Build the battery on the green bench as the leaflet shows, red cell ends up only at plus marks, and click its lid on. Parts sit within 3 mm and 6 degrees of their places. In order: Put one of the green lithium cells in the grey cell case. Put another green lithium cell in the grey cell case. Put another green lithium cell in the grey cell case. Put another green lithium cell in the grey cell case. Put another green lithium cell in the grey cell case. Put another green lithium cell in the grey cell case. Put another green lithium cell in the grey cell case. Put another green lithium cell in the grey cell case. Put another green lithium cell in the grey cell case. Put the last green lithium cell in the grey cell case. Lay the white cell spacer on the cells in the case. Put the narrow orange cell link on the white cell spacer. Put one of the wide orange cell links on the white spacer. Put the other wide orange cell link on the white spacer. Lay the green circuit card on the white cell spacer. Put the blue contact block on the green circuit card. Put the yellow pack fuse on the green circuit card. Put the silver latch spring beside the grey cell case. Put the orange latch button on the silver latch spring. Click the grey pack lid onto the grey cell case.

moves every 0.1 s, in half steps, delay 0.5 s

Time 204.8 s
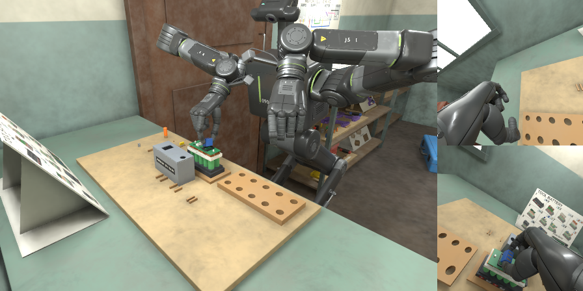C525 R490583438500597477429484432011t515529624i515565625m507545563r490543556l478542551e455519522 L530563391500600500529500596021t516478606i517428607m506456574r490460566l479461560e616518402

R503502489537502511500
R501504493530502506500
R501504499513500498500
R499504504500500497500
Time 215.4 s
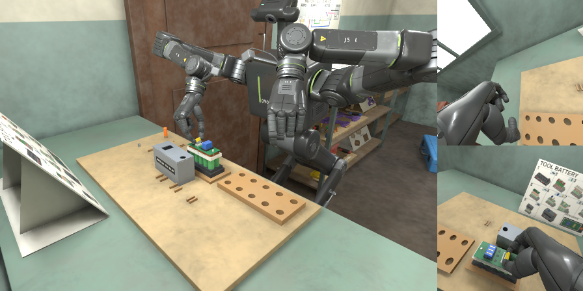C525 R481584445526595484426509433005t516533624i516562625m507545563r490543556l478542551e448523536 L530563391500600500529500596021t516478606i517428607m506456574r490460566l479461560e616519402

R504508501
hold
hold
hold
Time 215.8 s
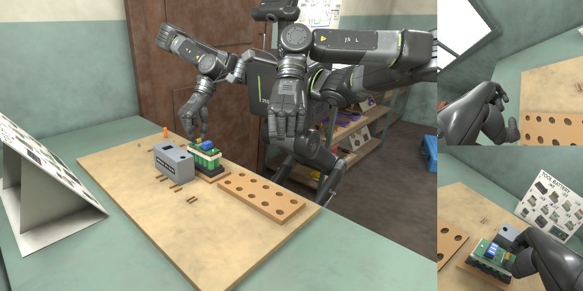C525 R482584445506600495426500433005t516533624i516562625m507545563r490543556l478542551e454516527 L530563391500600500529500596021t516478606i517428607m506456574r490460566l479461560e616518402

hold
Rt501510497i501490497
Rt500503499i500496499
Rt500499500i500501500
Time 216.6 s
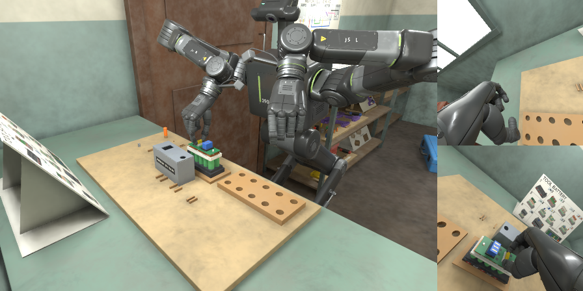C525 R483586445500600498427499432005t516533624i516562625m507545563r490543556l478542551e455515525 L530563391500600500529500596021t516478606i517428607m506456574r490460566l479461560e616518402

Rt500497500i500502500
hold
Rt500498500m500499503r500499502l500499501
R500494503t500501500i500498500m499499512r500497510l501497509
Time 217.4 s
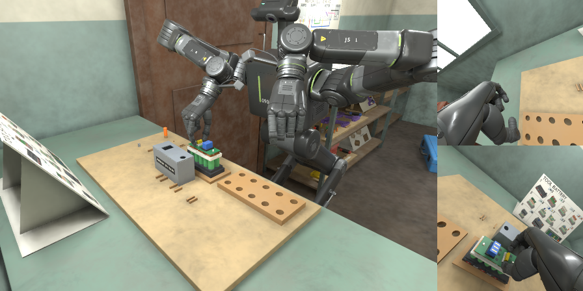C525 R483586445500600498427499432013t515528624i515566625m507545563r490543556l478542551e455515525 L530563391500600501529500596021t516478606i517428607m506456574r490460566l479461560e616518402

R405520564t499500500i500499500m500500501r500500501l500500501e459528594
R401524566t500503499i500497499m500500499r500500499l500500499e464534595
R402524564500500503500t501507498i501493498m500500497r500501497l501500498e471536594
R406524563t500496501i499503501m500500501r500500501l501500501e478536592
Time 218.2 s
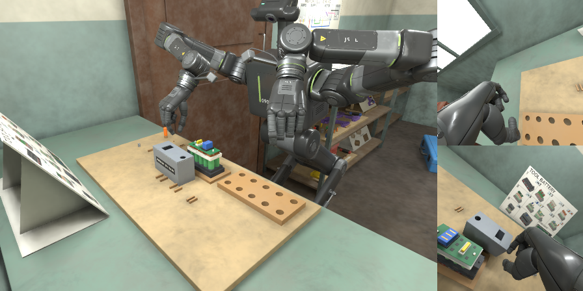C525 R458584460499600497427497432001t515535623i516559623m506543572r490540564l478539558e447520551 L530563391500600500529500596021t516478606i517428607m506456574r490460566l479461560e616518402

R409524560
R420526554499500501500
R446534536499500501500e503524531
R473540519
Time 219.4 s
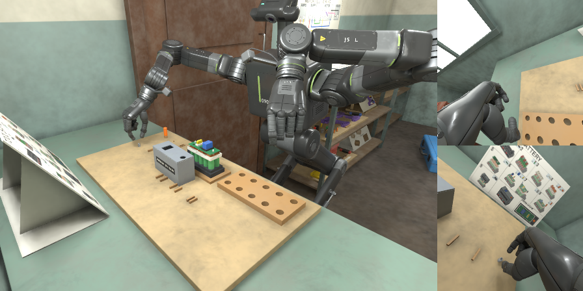C525 R422599484497600496427495432009t515529624i515564625m506543574r490540566l479539560e445536581 L530563391500600500529500596021t516478606i517428607m506456574r490460566l479461560e616518402

R501530499
R503536500
R501530501
R501518501
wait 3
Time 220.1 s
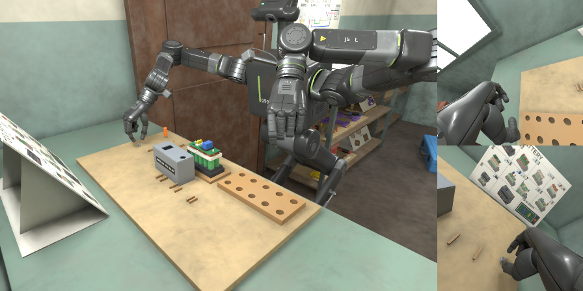C525 R422603484497600497427495432009t515529624i515564625m506543574r490540566l479539560e444538579 L530563391500600500529500596021t516478606i517428607m506456574r490460566l479461560e616518402

Rt500505500i500496500
hold
Ri501495500
Rt500504500i501495500
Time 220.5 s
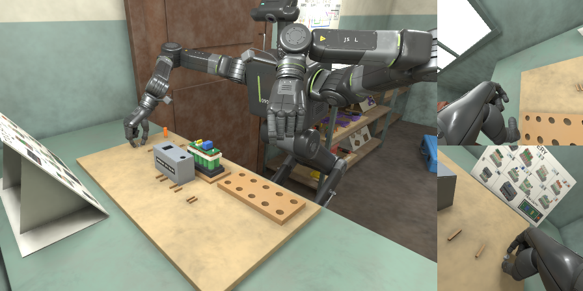C525 R422606484497600496427495432009t515529624i515564625m506543574r490540566l479539560e444539579 L530563391500600500529500596021t516478606i517428607m506456574r490460566l479461560e616518402

Rt500504500i501495500
Rt500504500i500495500
Rt500501499i500498499
Rt501505498i501494498m500500498r500500498l500500498
Rm500500497r500500497l501500497
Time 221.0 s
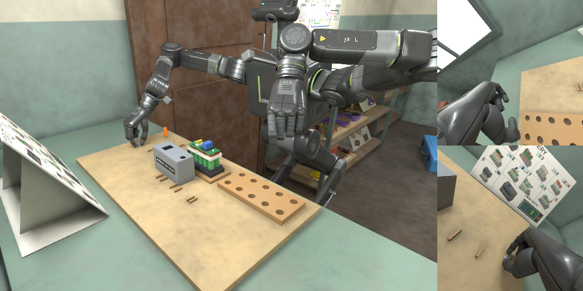C525 R422606484497600496427495432002t515534624i516559625m506543574r490540566l479539560e444539579 L530563391500600500529500596021t516478606i517428607m506456574r490460566l479461560e616518402

Rt501506498m500500497
Rm500500497r500500497l501501497
Rt500506499m500500497r500500497
Rm500500497l500501498
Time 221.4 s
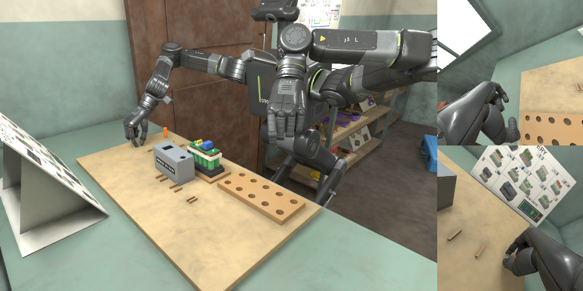C525 R422606484497600496427495432000t515535624i516557626m506543574r490540566l479539560e444539579 L530563391500600500529500596021t516478606i517428607m506456574r490460566l479461560e616518402

Rt500507498i501493497m500500497r500501498l500501498
Rt501509497i501491497m500500497r500501498
R503492500t501510497i501490497m500500497r500501497l500501498
R511466497499500499500m500500497l500501498
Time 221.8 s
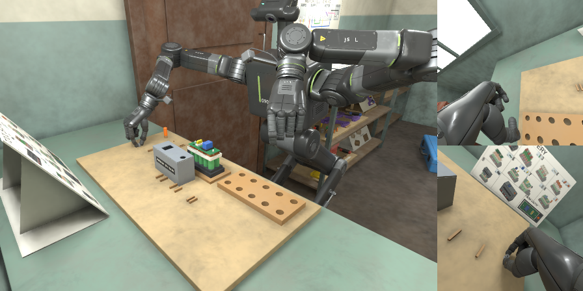C525 R422606484497600496427495432000t515536624i516556626m506543571r490540562l479539556e444539579 L530563391500600500529500596021t516478606i517428607m506456574r490460566l479461560e616518402

R525440488496500499500m500500497r500501498e506476500
R553440471490500493500i502490496m500501498r500501498l500501498e503474489
R581456456487500488500e498478473
R597468449486500486500e495482465
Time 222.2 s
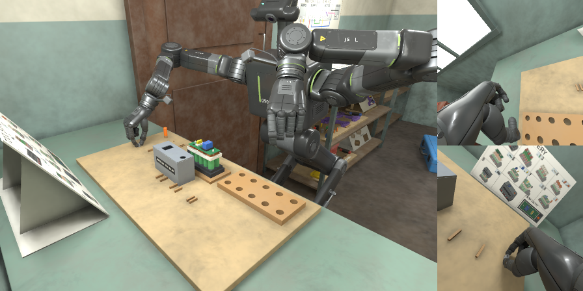C525 R422606484497600496427495432000t515536624i516556625m506544567r490541560l479541554e444539579 L530563391500600500529500596021t516478606i517428607m506456574r490460566l479461560e616518402

R598468447486500486500e495480459
R598468447484498485500e496480455
R598468447484498485500
R599470449484500485500
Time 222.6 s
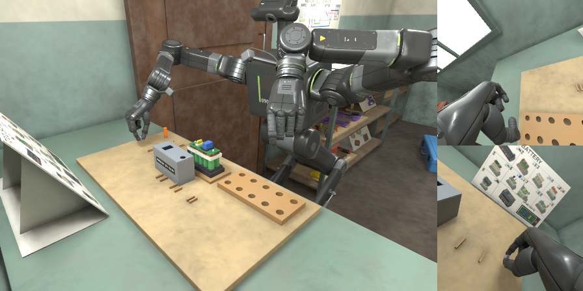C525 R427598481499600493427494432000t515536624i516556626m506544564r490542557l478542552e444536579 L530562391500600500529500596021t516478606i517428607m506456574r490460566l479461560e616518402

R597472449484500485500
R591476452486500486500e499488441
R580482457487500488500e502486443
R553504473491500492500
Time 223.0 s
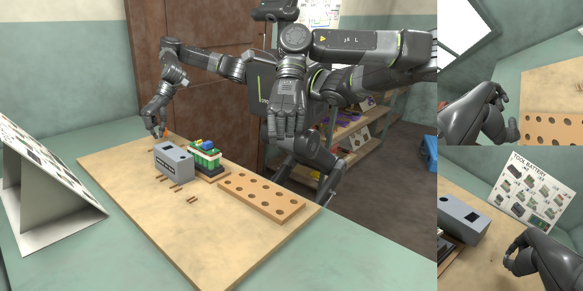C525 R447592469508598483426495432000t515536624i517555625m506545564r490542556l478542551e444532571 L530563391500600500529500596021t516478606i517428607m506456574r490460566l479461560e616518402

R527524487
R508524497
R501510501499498499500
hold
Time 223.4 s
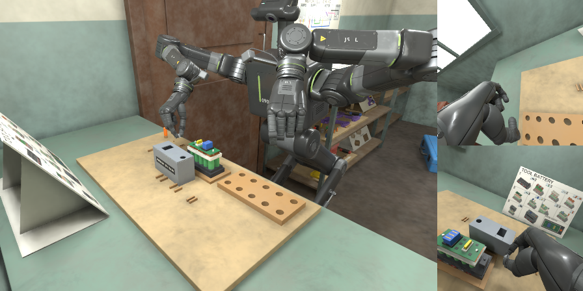C525 R466586459518595473426495433000t515536624i517555625m506545564r490542556l478542551e443529560 L530563391500600500529500596021t516478606i517428607m506456574r490460566l479461560e616518402

hold
hold
hold
hold
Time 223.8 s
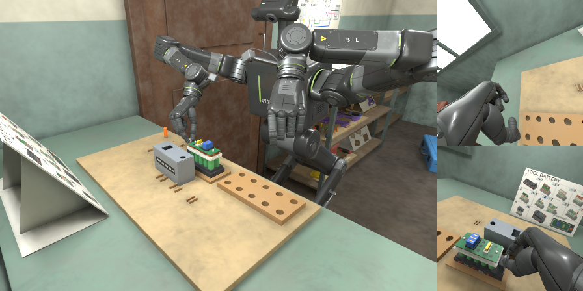C525 R474589454522593470426495433000t515536624i517555625m506545564r490542556l478542551e443530553 L530563391500600500529500596021t516478606i517428607m506456574r490460566l479461560e616518402

hold
R500500503
R500502506499502501500
R500506506
R501508504
R503508500503500503500
R506502497507500507500
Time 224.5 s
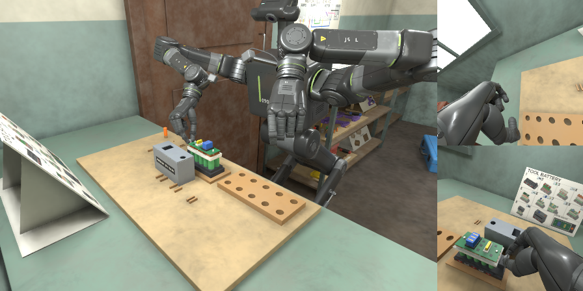C525 R474589454522593469426496433000t515536624i517555625m506545564r490542556l478542551e442531554 L530563391500600500529500596021t516478606i517428607m506456574r490460566l479461560e616518402

R507498496513500512500t502510497i501491497m500501499r500501499
R507496496519500518500
R507498496522500521500e519458449
R507498496522500521500
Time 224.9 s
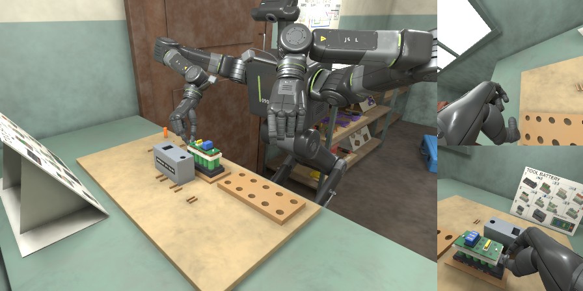C525 R474591455522592469426495433000t515536624i517555625m506545564r490542556l478542551e442532554 L530563391500600500529500596021t516478606i517428607m506456574r490460566l479461560e616518402

R507496496522500521500
R506496497522500521500
R504500499517500517500
R503506500
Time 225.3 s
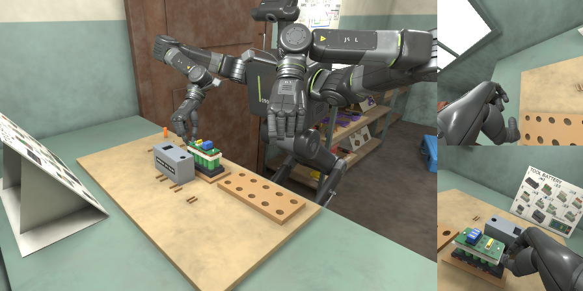C525 R474591454513597478426495433000t516536624i516556625m506545563r490543556l478542551e445526544 L530563391500600500529500596021t516478606i517428607m506456574r490460566l479461560e616518402

R500508503
hold
hold
hold
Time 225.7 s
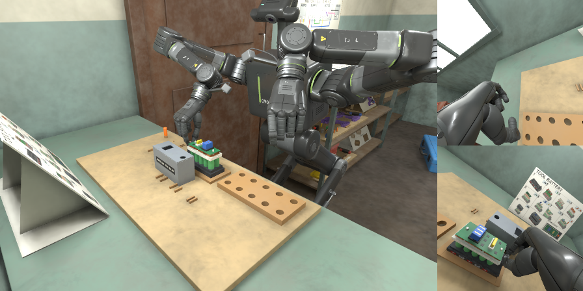C525 R475592454499600493427494432000t516536624i516556625m506546563r490543556l478542551e449520534 L530563391500600500529500596021t516478606i517428607m506456574r490460566l479461560e616519402

hold
hold
hold
R500500503
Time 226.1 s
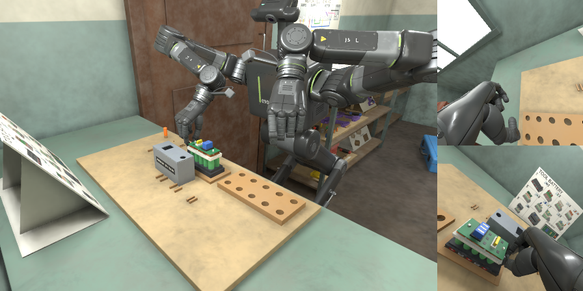C525 R475593454496600495427494432000t516537624i516556625m506546563r490543556l478542551e450520533 L530563391500600500529500596021t516478606i517428607m506456574r490460566l479461560e616519402

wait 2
Rt500505499i501495499
Rt500499500i500499500
Ri500501500
Rt500498500i500501500
Rt500498500i500502500
R500498503t500497500i499503500
Rt500497500i499504500
Rm500500502r500499501l500499501
Rm500501504r500499502
Rm500499505r500499505l501498505
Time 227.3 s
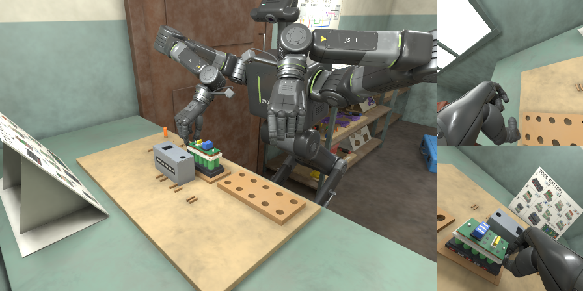C525 R475593454497600496427494432002t516535624i516557626m506546563r490543556l478542551e449521533 L530563391500600501529500596021t516478606i517428607m506456574r490460566l479461560e616519402

Rm500498508r500499504l500499503
Rm500497505r500499507l501498506
R499482504t500496500i500504499m500500502
R496454510m500500502r500499505l501499504
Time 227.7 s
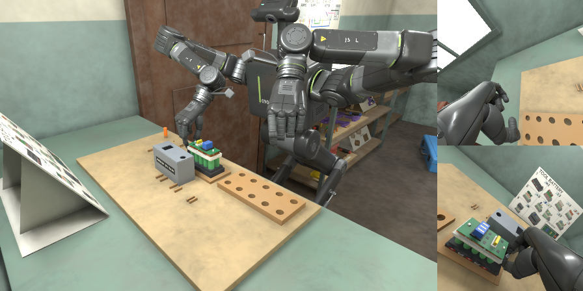C525 R475593454497600495427494432007t515532624i515561626m506546563r490543556l478542551e449521533 L530563391500600500529500596021t516478606i517428607m506456574r490460566l479461560e616519402

R485446527500508500500e506470534
R470462554501522499500m500500502
R456486574501534499500m500500502
R448500586503538497500
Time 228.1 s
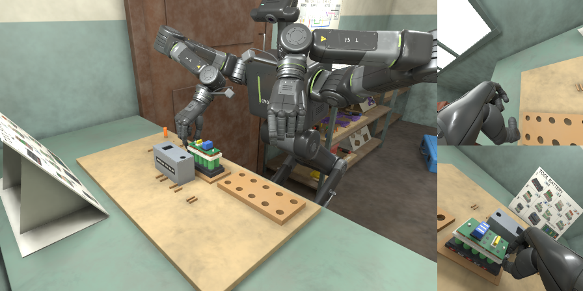C525 R475593454497600496427494432006t515531624i515562626m507543571r490541563l479539556e449520534 L530563391500600500529500596021t516478606i517428607m506456574r490460566l479461560e616519402

R447502587503538497500e491504567
R447502590503538497500e494506569
R451502589501538499500e494508572
R451502589501538499500e497514569
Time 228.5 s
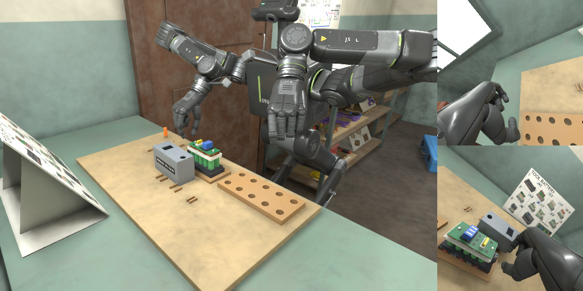C525 R471585461496600496421495439012t515528624i515566625m507544573r490540566l479539559e449516543 L530563391500600501529500596021t516478606i517428607m506456574r490460566l479461560e616518402

R448504589503538497500e499518574
R445504589503538497500
R449504584501538499500
R456506577501534499500
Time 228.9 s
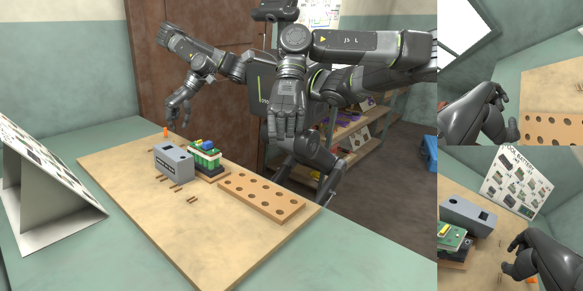C525 R460586478498600498407497462012t515528624i515566625m507543574r490540566l479539559e447518558 L530563391500600501529499596021t516478606i517428607m506456574r490460566l479461560e616518402

R467516560503526500500
R481530534503514500500
R493532513
R499518504
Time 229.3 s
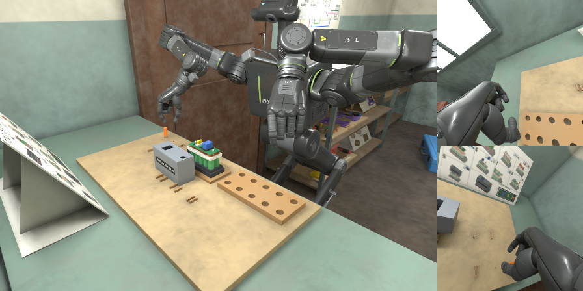C525 R451586493499600499401499485012t515528624i515566625m507543574r490540566l479539559e447521570 L530563391500600501529500596021t516478606i517428607m506456574r490460566l479461560e616518402

R501504501e501494499
hold
hold
hold
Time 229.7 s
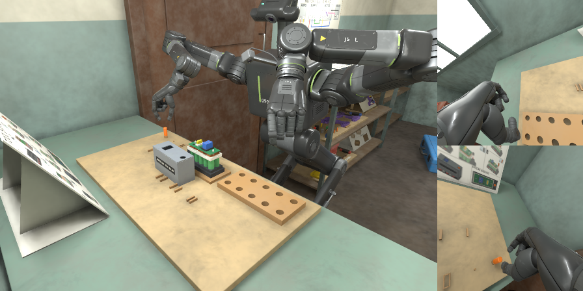C525 R444590506500600500400500503012t515528624i515566625m507543574r490540566l479539559e447527580 L530563391500600500529500596021t516478606i517428607m506456574r490460566l479461560e616518402

hold
hold
hold
hold
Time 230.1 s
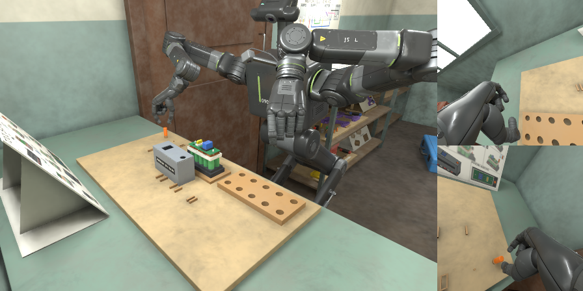C525 R443593506500600500400500503012t515528624i515566625m507543574r490540566l479539559e447527579 L530563391500600500529500596021t516478606i517428607m506456574r490460566l479461560e616518402

R503496500
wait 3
R501518501
R503536500
R503542500
R501534499
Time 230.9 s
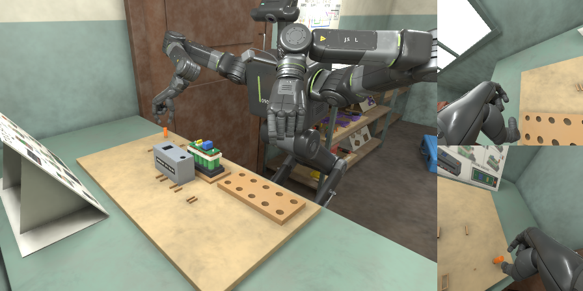C525 R444592506500600500400500503012t515528624i515566625m507543574r490540566l479539559e447527579 L530563391500600500529500596021t516478606i517428607m506456574r490460566l479461560e616519402

R501520501
hold
hold
R501498501t500503500i500499500
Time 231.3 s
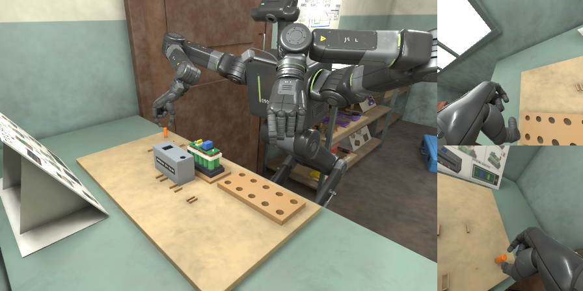C525 R444598506500600501400500503012t515528624i515566625m507543574r490540566l479539559e446529577 L530563391500600500529500596021t516478606i517428607m506456574r490460566l479461560e616519402

Rt500505500i500497500
Rt500505500
Rt500505500i500496500
Rt500504500i500496500
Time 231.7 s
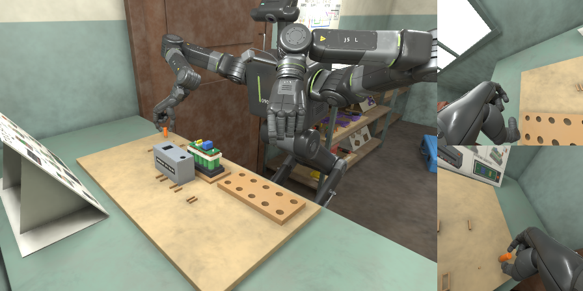C525 R444601506500600500400500503012t515528624i515566625m507543574r490540566l479539559e445531577 L530563391500600500529500596021t516478606i517428607m506456574r490460566l479461560e616518402

Rt499504500
Rt499505500i500496500
Rt500503499i500498499
Rt501507498i501493498m500500498r500501498l500501499
Rt502510496i502489496m500500497r500500497l500500497
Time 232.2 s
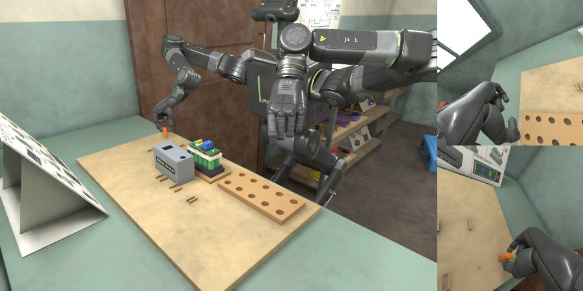C525 R444601505500600500400500503005t515533624i515563625m507543574r490540566l479539559e445531577 L530563391500600500529500596021t516478606i517428607m506456574r490460566l479461560e616519402

Rl501500497
Rt502511496i502489496m500500497r500500497l501500497
Rt501512496m500500497r500500497l501501498
Rm500500497l500500498
